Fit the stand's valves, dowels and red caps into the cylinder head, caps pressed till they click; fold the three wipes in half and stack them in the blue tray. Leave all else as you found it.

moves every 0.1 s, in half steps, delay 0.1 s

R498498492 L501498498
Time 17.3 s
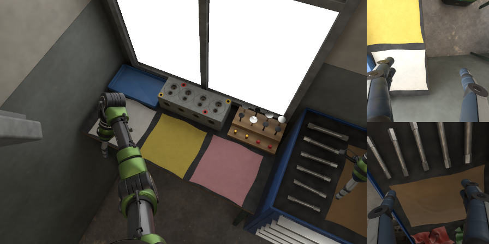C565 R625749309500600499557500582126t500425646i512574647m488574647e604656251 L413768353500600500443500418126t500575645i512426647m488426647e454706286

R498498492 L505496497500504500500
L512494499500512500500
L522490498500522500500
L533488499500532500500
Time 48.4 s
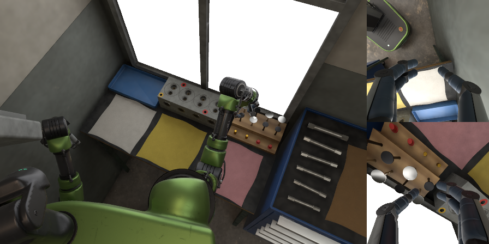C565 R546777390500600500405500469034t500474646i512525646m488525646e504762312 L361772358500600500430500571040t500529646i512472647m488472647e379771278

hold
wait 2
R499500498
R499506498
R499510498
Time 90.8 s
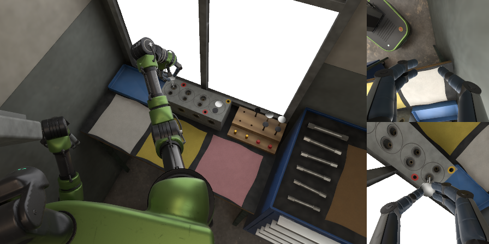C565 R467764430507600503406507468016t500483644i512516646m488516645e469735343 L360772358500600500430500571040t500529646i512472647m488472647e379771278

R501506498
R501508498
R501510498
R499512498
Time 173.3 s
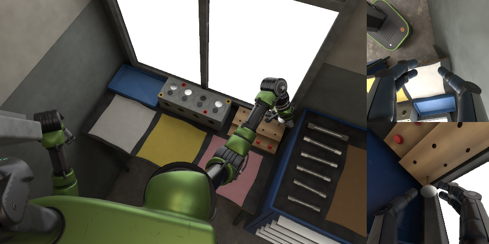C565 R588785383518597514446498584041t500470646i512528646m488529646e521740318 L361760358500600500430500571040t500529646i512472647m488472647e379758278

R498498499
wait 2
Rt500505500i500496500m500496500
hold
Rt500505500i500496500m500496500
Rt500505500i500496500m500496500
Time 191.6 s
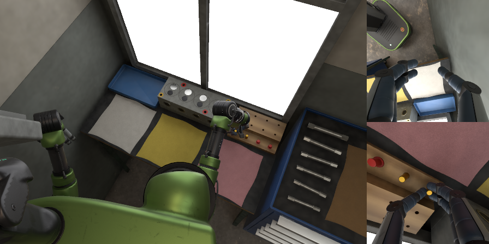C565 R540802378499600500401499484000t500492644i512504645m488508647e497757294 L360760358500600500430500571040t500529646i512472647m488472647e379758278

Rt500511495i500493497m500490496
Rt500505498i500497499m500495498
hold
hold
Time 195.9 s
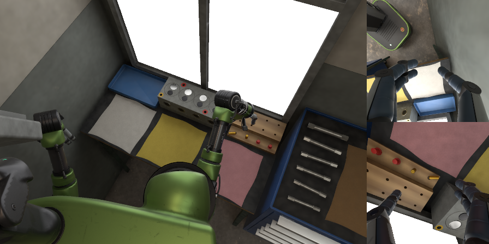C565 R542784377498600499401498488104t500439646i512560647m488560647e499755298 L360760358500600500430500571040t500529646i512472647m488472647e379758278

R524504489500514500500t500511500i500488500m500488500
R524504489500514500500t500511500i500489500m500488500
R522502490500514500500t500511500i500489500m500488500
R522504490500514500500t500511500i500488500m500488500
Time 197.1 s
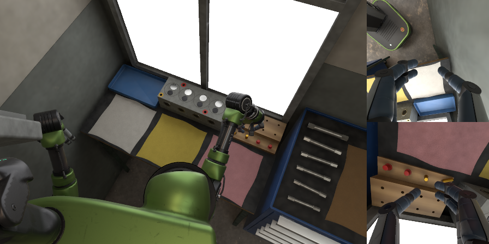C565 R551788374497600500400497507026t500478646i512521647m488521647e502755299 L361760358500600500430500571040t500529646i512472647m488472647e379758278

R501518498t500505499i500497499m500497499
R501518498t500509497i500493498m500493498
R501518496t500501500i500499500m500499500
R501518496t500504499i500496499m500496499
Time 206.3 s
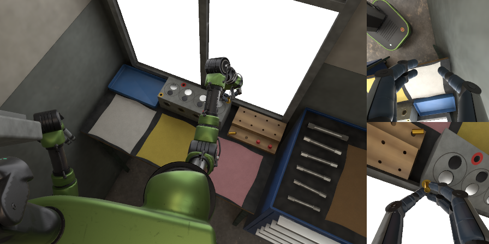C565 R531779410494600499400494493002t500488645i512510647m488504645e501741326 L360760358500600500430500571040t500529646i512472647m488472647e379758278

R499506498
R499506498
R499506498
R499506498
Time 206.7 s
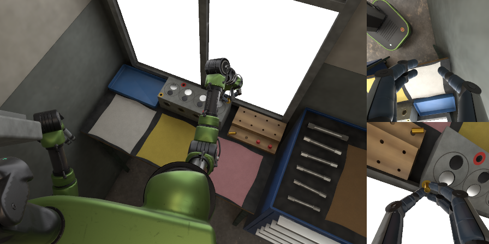C565 R531781410494600499400494493002t500488645i512510647m488504645e501741326 L360760358500600500430500571040t500529646i512472647m488472647e379758278

R499506496
R499506496
R499504498
R499502498
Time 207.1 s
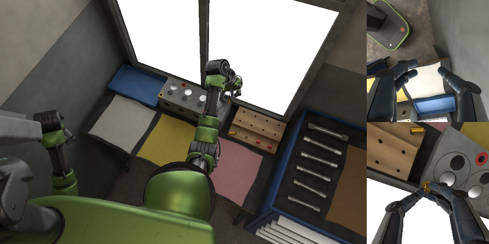C565 R531782410494600499400494493002t500488645i512510647m488504645e501741326 L360760358500600500430500571040t500529646i512472647m488472647e379758278

hold
hold
Rt500503499i500493497
Rt500501500i500498499
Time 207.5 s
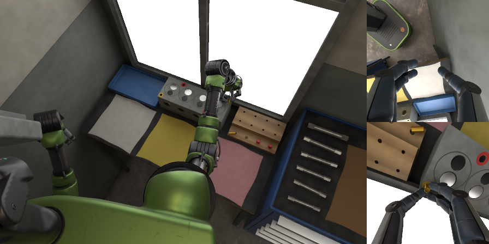C565 R531782410494600499400494493002t500488645i512510647m488504645e501741326 L360760358500600500430500571040t500529646i512472647m488472647e379758278

Rt500499500i500501500m500501500
Rt500498500i500502500m500503500
Rt500496500i500503500m500504500
Rt500495500i500504500m500505501
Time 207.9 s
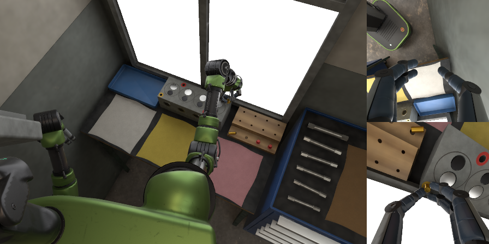C565 R531782410494600499400494493006t500486645i512513647m488506644e501741326 L360760358500600500430500571040t500529646i512472647m488472647e379758278

Rt500493500i500506499m500509501
Rt500493500m500509501
Rt500494500m500507501
Rt500498500i500501500m500504501
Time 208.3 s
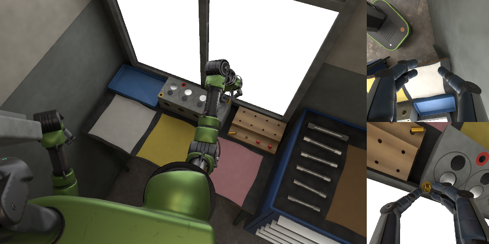C565 R531782410494600499400494493021t500479645i512518646m488515646e501741326 L360760358500600500430500571040t500529646i512472647m488472647e379758278

Rt500502500
hold
Rm500501500
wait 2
R499492498
R499486498
R499476498
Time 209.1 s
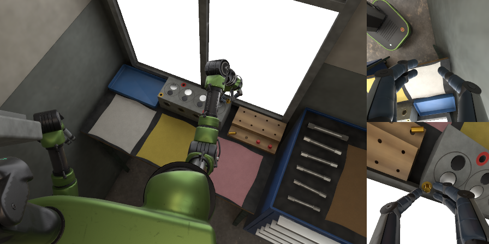C565 R531782410494600499400494493021t500480645i512518646m488518646e501741326 L360760358500600500430500571040t500529646i512472647m488472647e379758278

R499472496
R493474496501502498500
R485482492501502496500
R479490491502502493500
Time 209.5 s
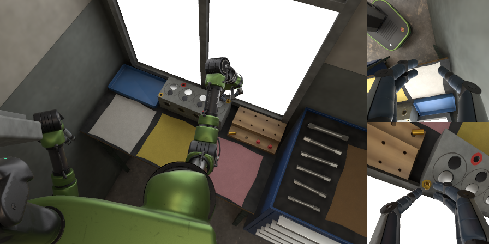C565 R531778410495600499400495493021t500480645i512518646m488518646e500741326 L361760358500600500430500571040t500529646i512472647m488472647e379758278

R477496490502500491500
R481498491
R485500492500500494500
R492498494
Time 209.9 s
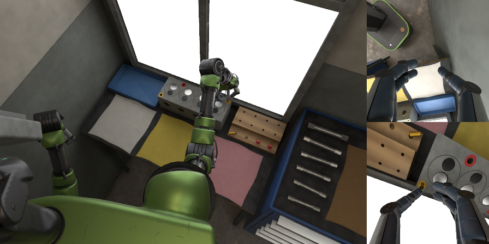C565 R527777409499600500400499493021t500481645i512518646m488518646e498743324 L360760358500600500430500571040t500529646i512472647m488472647e379758278

hold
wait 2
R499500498
R499502498
R499502498
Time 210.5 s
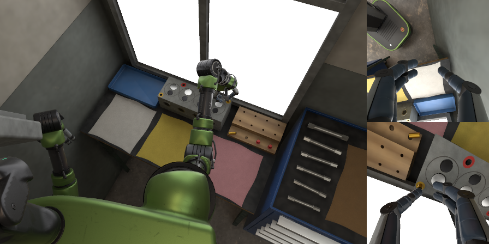C565 R526777408500600500400500494021t500481645i512518646m488518646e497743324 L360760358500600500430500571040t500529646i512472647m488472647e379758278

R499504498
R499504498
R499504498
R499504498
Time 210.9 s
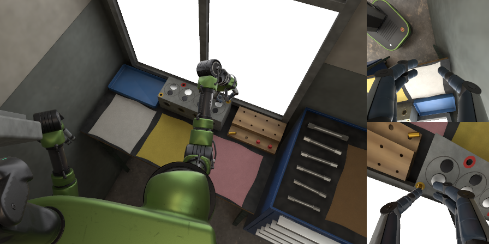C565 R526778408500600500400500494020t500481645i512518646m488518646e497743324 L360760358500600500430500571040t500529646i512472647m488472647e379758278

R499504498
R499506498
R499508498
R497510497
R497512497t500500501
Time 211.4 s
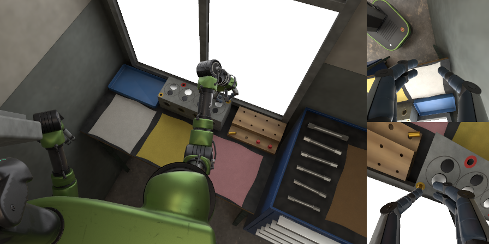C565 R527779408501600500400501494020t500481645i512518646m488518646e497743324 L360760358500600500430500571040t500529646i512472647m488472647e379758278

R497514497499498502500
hold
R499516498
R499500498501500502500
hold
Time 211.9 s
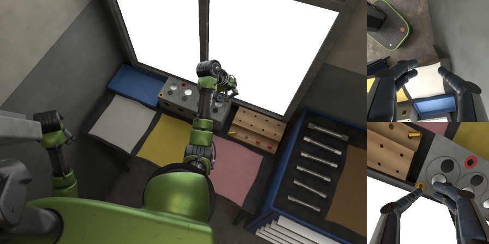C565 R527779408501600500400501493020t500481645i512518646m488518646e497743324 L360760358500600500430500571040t500529646i512472647m488472647e379758278

Rt500499501
hold
Rt500499501
hold
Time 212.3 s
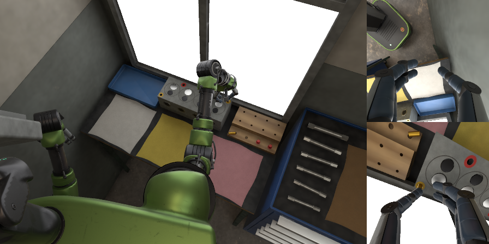C565 R526778408501600501400501493020t500481646i512518646m488518646e497743324 L360760358500600500430500571040t500529646i512472647m488472647e379758278

R497498497499500502500t500501500i500499500
R496492493
R497484488498498501500
R499478482499494498500
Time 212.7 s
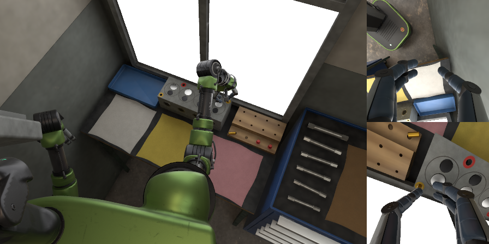C565 R526778408500600500400500493019t500481646i512517646m488518646e497743324 L360760358500600500430500571040t500529646i512472647m488472647e378758278

R501480475501486496500
R504488468500476494500
R507496463500468492500
R510502460497464490500
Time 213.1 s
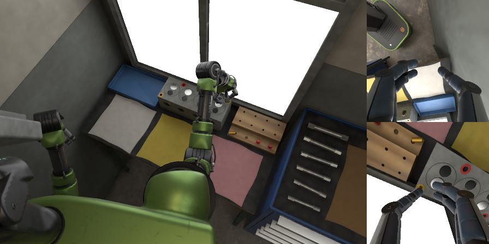C565 R526775404502600500401502484019t500482646i512517646m488518646e496747318 L360760358500600500430500571040t500529646i512472647m488472647e378758278

R510502460499464490500
R510502460499464490500
R509502458499464490500
R509502458499464490500
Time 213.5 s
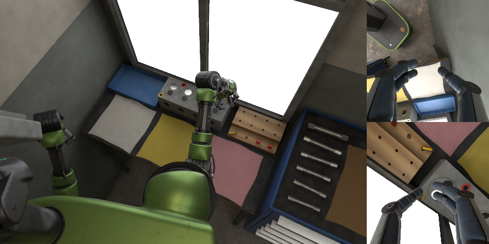C565 R528776397508600500407508463019t500482646i512517646m488518646e496752309 L360760358500600500430500571040t500529646i512472647m488472647e379758278

R509502458499464490500
R509504458499464490500
R509504458499464490500
R509504458499464490500
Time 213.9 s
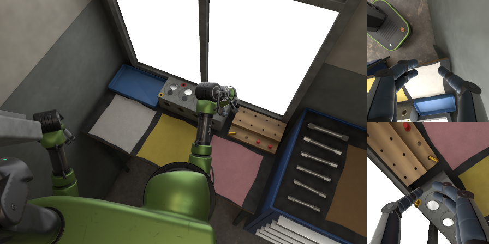C565 R530776390514599502418513444019t500482646i512517646m488518646e495755298 L360760358500600500430500571040t500529646i512472647m488472647e379758278

R510502460499464490500
R509504458499464490500
R511504458499464490500
R511504458499464490500
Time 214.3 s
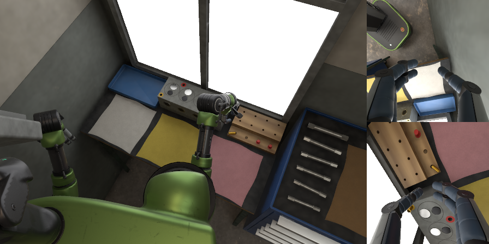C565 R532777384519598505433517427019t500482646i512517646m488518646e493758288 L360760358500600500430500571040t500529646i512472647m488472647e378758278

R509508462499468490500
R506518467500472492500
R502532477500480494500
R497546488
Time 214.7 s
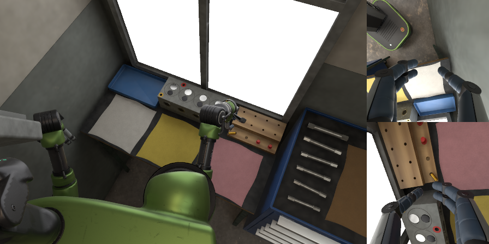C565 R533779378524597509449520416019t500482646i512517646m488518646e492759279 L360760358500600500430500571040t500529646i512472647m488472647e379758279

R493558496
R490564501
R490564501
R490558501
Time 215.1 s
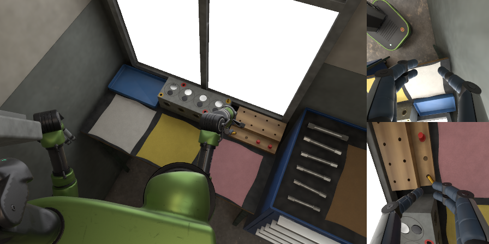C565 R532789377524597509452520415019t500482646i512517646m488518646e491760275 L360760358500600500430500571040t500529646i512472647m488472647e378758279

R494548500
R495536497
R498522499
R498512499
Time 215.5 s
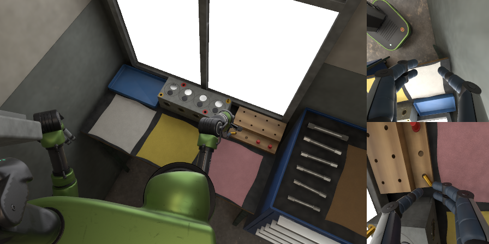C565 R531797377524597509452520415019t500482646i512517646m488518646e491760273 L360760358500600500430500571040t500529646i512472647m488472647e379758279

hold
hold
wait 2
R499502498
R501506498
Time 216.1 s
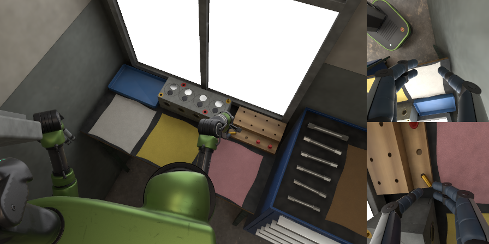C565 R531798377524597510452520415019t500482646i512517646m488518646e491760273 L360760358500600500430500571040t500529646i512472647m488472647e379758279

R501510498
R502512499
R502512499
R502512499
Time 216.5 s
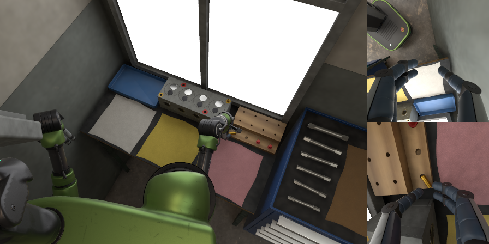C565 R531800377524597509452520415019t500482646i512517646m488518646e491760273 L360760358500600500430500571040t500529646i512472647m488472647e379758279

R501512498
R499512498
R499510498
R500506500
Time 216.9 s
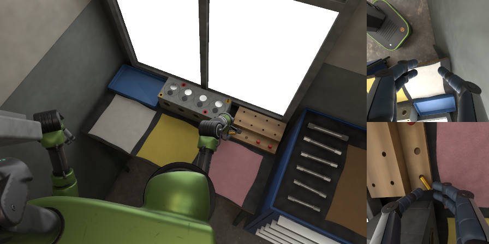C565 R531803378524597510452520415019t500482646i512517646m488518646e491760273 L360760358500600500430500571040t500529646i512472647m488472647e379758279

R500504500
R499502498
R499502498
R499502498
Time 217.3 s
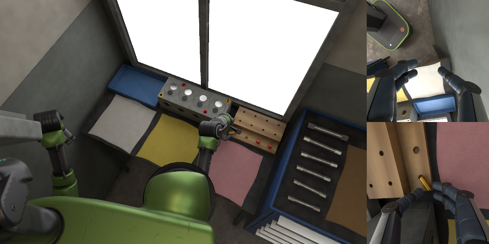C565 R531804378524597510452520415019t500482646i512517646m488518646e490760273 L360760358500600500430500571040t500529646i512472647m488472647e379758279

R499504498
hold
R501502498501500502500
R501502498
